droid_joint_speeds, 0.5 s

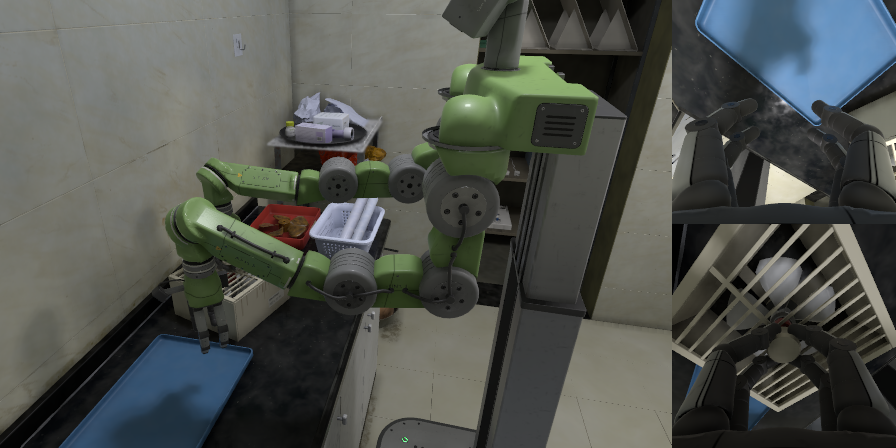R joints -14 48 29 22 136 125 -64, 655 -51 141, -4 -1 -100, -83 -56 4, 6, tips 20 -10 145, 18 12 145, -18 9 145, -18 -10 145. L joints 9 1 73 43 110 159 -127, 537 269 176, 0 0 -100, 66 -75 0, 60, tips 18 38 146, 18 -38 146, -18 -38 146, -18 37 146. Torso joints 648. Base. Camera 95 934 788, 23 -87 -43, -97 -25 0

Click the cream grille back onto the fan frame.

[0.00, 0.04, -0.08, 0.00, 0.04, -0.06, 0.03, 1.00, 0.008, 0.004, -0.002, -0.010, 0.004, 0.008, -0.010, 0.000, 0.004, -0.012, 0.002, -0.004, 0.00, 0.02, -0.02, -0.01, 0.00, 0.00, 0.01, 0.53, 0.000, 0.000, 0.000, 0.000, 0.000, 0.000, 0.000, 0.000, 0.000, 0.000, 0.000, 0.000, -0.001, 0.000, 0.000, 0.000]
